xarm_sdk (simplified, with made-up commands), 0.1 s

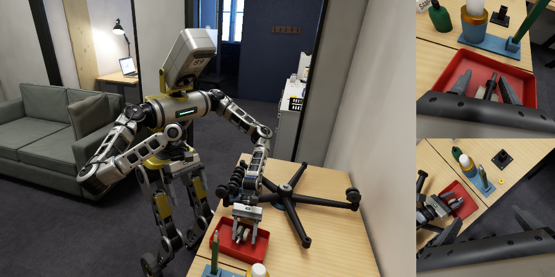R 430 -219 261, 42 0 -91, 0 -100 0, 110. L 545 -64 49, 44 -63 -64, -82 -58 0, 60. Base. Camera 937 -596 767, -68 59 -44, 65 76 3
right.set_servo_cartesian([430.1, -219.2, 260.9, 180.0, -24.9, 0.0])
right.set_gripper_position(850)
left.set_servo_cartesian([545.2, -63.8, 48.6, -179.9, -50.0, -54.8])
left.set_gripper_position(467)
base.move(0.0, 0.0, 0.0)

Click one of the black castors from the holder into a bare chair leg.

right.set_servo_cartesian([429.8, -219.2, 260.9, 180.0, -24.9, 0.0])
left.set_servo_cartesian([541.9, -58.9, 81.6, -179.9, -50.0, -54.8])
left.set_gripper_position(436)
base.move(0.1, 0.1, 0.0)
